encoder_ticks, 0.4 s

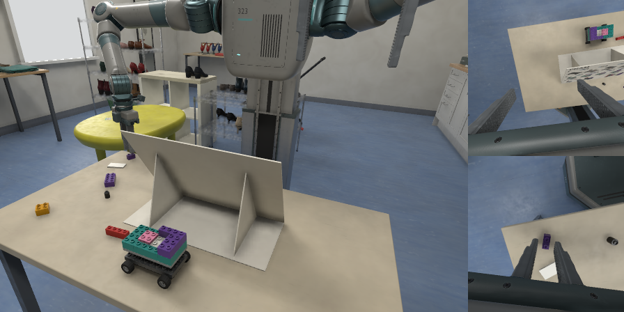R joints 63 92 -116 129 50 -51 72, 252 -490 788, 0 0 -100, 34 94 0, 34. L joints 114 50 -95 107 109 -98 58, 551 284 1216, 0 0 -100, 0 -100 0, 128. Torso joints 781. Base. Camera 1050 301 1249, -84 -34 -42, -39 92 3
2761,3095,725,3518,2616,1473,2865,34,3346,2620,968,3267,3285,928,2703,128,781,0,0,2048

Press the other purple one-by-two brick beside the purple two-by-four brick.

2736,3059,708,3485,2581,1507,2901,34,3346,2620,967,3266,3285,928,2703,128,781,0,0,2048
